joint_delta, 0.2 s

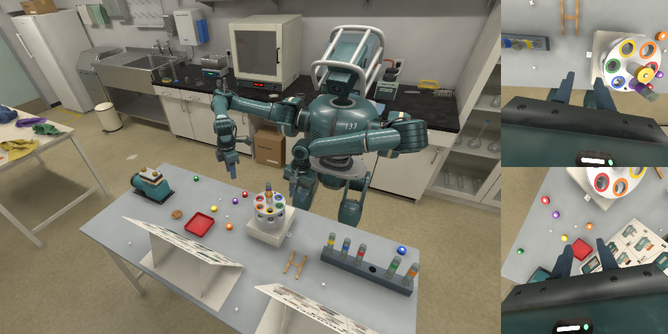R joints 131 62 -118 106 -71 94 76, 420 -318 316, 0 0 -100, 59 80 0, 42. L joints 121 4 -110 102 -67 68 -101, 376 -52 251, 10 -2 -99, -16 -99 0, 36. Torso joints 384. Base. Camera 1017 163 943, -66 -42 -63, -49 87 -8

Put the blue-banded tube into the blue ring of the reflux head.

R500500500500500500500500 L497583464553486490481500 B500500500
